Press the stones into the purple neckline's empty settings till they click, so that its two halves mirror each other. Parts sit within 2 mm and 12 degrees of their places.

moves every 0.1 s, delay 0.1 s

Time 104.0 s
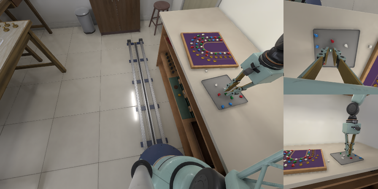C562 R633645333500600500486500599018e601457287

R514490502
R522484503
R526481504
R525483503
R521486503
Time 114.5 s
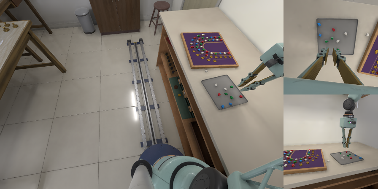C562 R648634335499600500487500599019e604455280

hold
hold
hold
R491503499500499500500
R482506498
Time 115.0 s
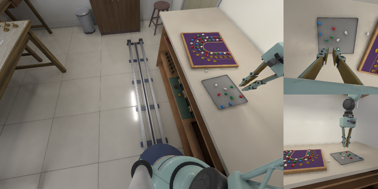C562 R646635335500600500486500599018e603455281

R473511497500499500500
R469516495500498500500
R473518496
R481518497
R490515499
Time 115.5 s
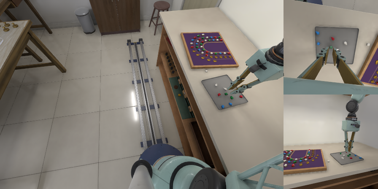C562 R634642333501600500484500599018e599455285

R496511500500499501500
R499505499
hold
hold
hold
